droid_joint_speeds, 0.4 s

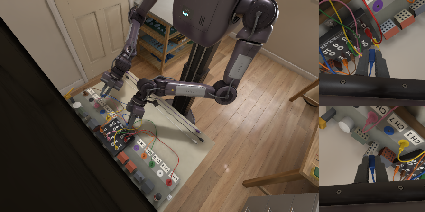R joints 9 35 -43 101 10 -57 3, 549 -183 972, 69 -8 -72, -45 73 -51, 11. L joints 23 16 -59 88 29 -71 -4, 562 56 976, 61 14 -78, 41 79 46, 11. Torso joints 923. Base. Camera 738 342 1661, -45 -32 -84, -70 71 10

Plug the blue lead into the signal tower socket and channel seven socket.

[0.04, -0.55, 1.04, -0.74, -1.58, 0.65, 0.58, 1.00, -0.40, -0.53, 1.12, -0.33, -0.80, 0.69, 0.32, 1.00, 0.000, 0.000, 0.000, 0.000]
